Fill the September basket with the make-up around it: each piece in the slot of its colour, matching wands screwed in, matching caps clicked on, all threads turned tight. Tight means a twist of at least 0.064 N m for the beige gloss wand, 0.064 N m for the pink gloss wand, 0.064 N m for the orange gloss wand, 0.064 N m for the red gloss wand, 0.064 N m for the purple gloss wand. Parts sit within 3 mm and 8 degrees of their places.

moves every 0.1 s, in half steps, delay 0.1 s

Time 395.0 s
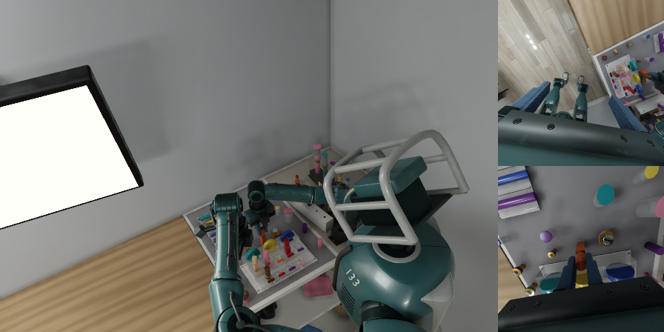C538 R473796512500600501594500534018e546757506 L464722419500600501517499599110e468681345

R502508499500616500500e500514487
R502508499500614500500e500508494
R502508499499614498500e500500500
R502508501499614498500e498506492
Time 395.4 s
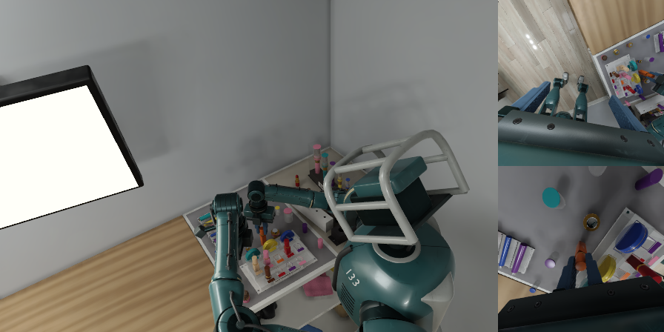C538 R473796512499600501588501453018e546758505 L464722419500600501517499599110e468681345

R502508501499614498500e493520477
R502508499499606498500e491528469
R502508499499568498500
R502508499500528500500
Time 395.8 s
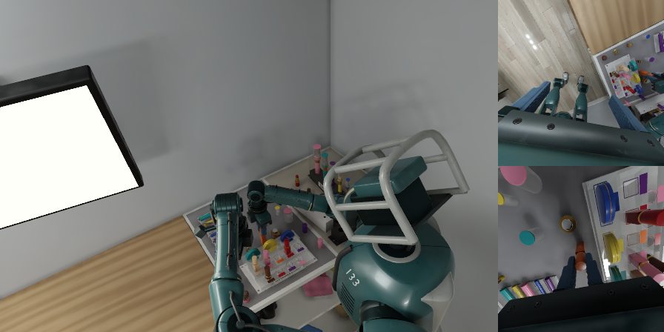C538 R473796512500600501531501405018e544762500 L464722419500600501517499599110e468681345

hold
R502508499499500498500
hold
hold
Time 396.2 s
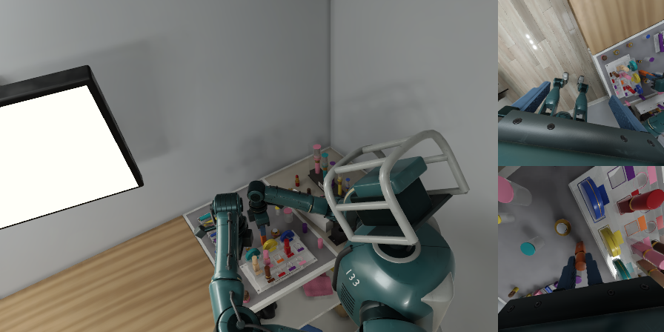C538 R473796512500600501525501403018e544762500 L464722419500600501517499599110e468681345

R503480497500488500500
R504450493500472500500
R505412488500450500500e496456543
R509396481500430500500e503422570
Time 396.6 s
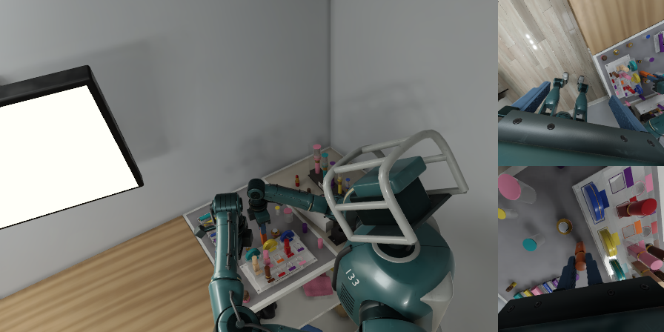C538 R473789511500600501539501408018e544758504 L463722420500600501517499599110e468681345

R512406478498412501500e514398579
R515428474498400501500e520390573
R517460472498394501500e524396559
R517486472498394501500e522428537
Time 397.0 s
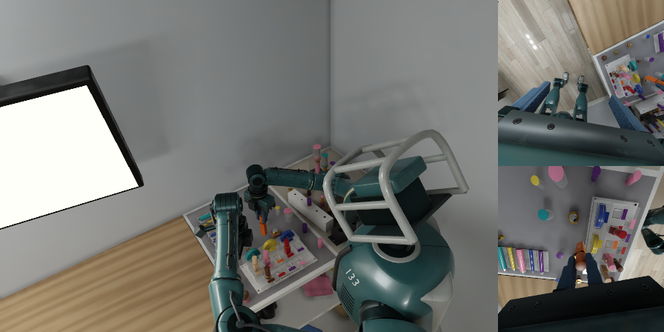C538 R476771506499600502587502451018e547737519 L464722420500600501517499599110e468681345

R517498472498394501500e516462518
R515500473498394501500
R515500473498394501500
R515500473500394500500
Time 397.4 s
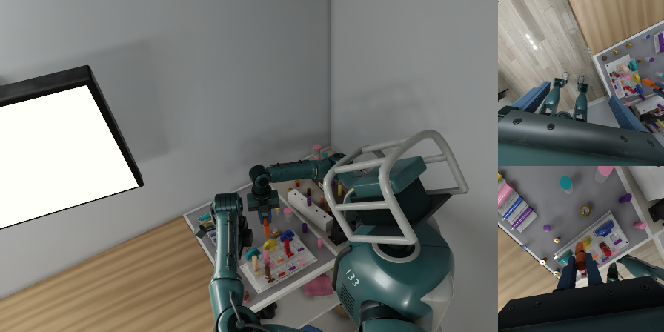C538 R479771501499600500598501517018e550732522 L463722420500600501517499599110e468681345

R517500472500392500500
R517500472500392500500
R515504473500394500500
R515510473501394502500
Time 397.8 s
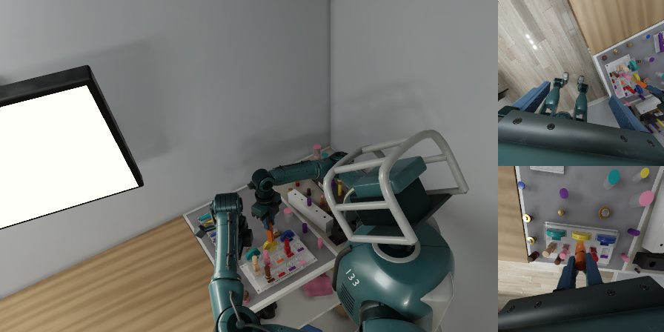C538 R482771494500600500549500587018e550730522 L463722420500600501517499599110e468681345

R515528473499396502500
R515548474500404500500
R509552483500432500500
R505546490500460500500
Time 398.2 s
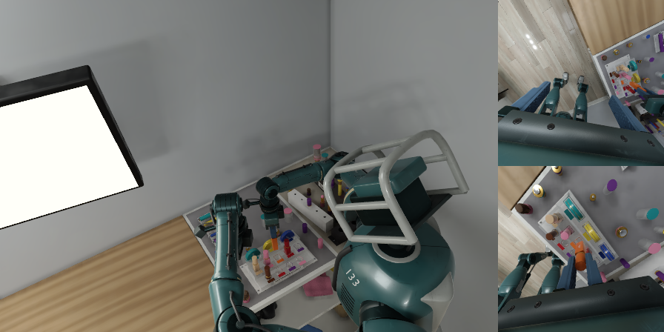C538 R485778488501600500480500598018e552731522 L464722420500600501517499599110e468681345

R503528495500484500500
hold
R500500500
hold
